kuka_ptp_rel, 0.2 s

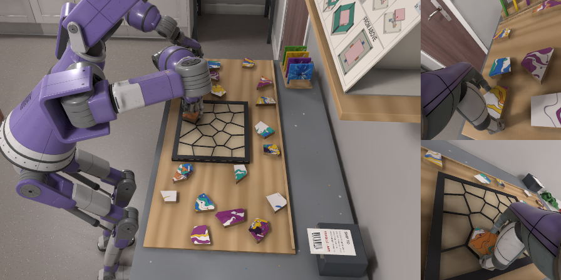R joints 128 -1 -108 109 77 -106 158, 410 34 43, 1 -1 -100, 66 -75 2, 30, tips 14 16 124, 15 77 125, 6 44 63, -10 43 55. L joints 100 87 -85 122 45 -60 70, 467 384 26, 0 0 -100, -94 -35 0, 42, tips 15 -8 125, 15 -87 126, 6 -44 74, -10 -40 66. Torso joints 362. Base. Camera 247 -1088 986, 14 71 -69, 98 -20 0

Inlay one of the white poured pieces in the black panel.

R: PTP_REL {A1 -0.30, A2 -0.14, A3 -0.20, A4 -0.12, A5 -0.25, A6 0.07, A7 0.13}
R: GRIP(15.0)
L: PTP_REL {A1 -0.04, A2 0.05, A3 -0.04, A4 -0.01, A5 -0.04, A6 0.10, A7 0.01}
L: GRIP(35.6)
L: SET_thumb({thumb_x 0.0, thumb_y -2.6, thumb_z 0.0})
L: SET_index({index_x 0.0, index_y 3.1, index_z 0.1})
